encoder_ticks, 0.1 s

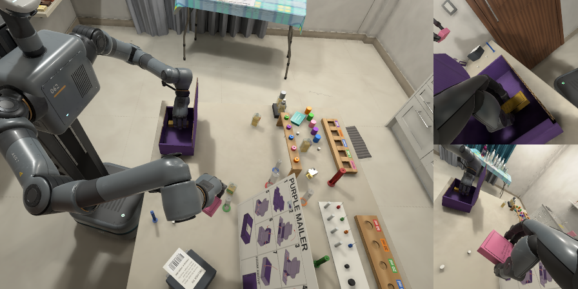R joints 66 49 -28 66 93 -92 -46, 682 -248 276, 0 0 -100, 31 95 0, 48, tips 17 15 123, 27 80 125, 6 80 124, -15 79 121. L joints 0 50 -12 127 75 -77 -40, 430 200 39, 0 0 -100, -23 97 1, 22, tips 17 -27 124, 25 -66 124, 6 -66 124, -14 -64 121. Torso joints 654. Base. Camera 758 -541 941, -11 59 -80, 96 26 6
2804,2608,1732,2793,3109,1004,1521,48,17,15,123,27,80,125,6,80,124,-15,79,121,2051,2618,1910,3491,2898,1175,1591,22,17,-27,124,25,-66,124,6,-66,124,-14,-64,121,654,0,0,2048

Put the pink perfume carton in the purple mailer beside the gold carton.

2804,2609,1732,2794,3110,1004,1521,33,17,23,123,27,76,124,6,78,125,-15,77,120,2041,2612,1896,3478,2882,1192,1575,8,18,-34,122,25,-61,123,6,-65,124,-14,-63,121,654,0,0,2048
